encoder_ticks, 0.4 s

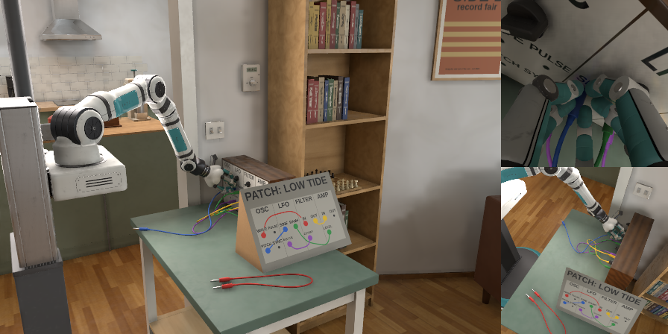R joints -36 70 79 59 -34 76, 741 342 131, 82 0 -57, -18 -95 -25, 17, tips 0 -16 147, 15 -5 147, 9 13 147, -11 15 147, -17 -6 147. Torso joints 795. Base. Camera -113 -1311 735, 48 83 -27, 86 -50 -1
1642,2848,2951,2719,1661,2915,17,0,-16,147,15,-5,147,9,13,147,-11,15,147,-17,-6,147,795,0,0,2048

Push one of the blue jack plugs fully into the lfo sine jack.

1648,2858,2928,2721,1665,2905,18,0,-16,147,16,-5,147,10,13,147,-10,-18,129,2,20,128,795,0,0,2048
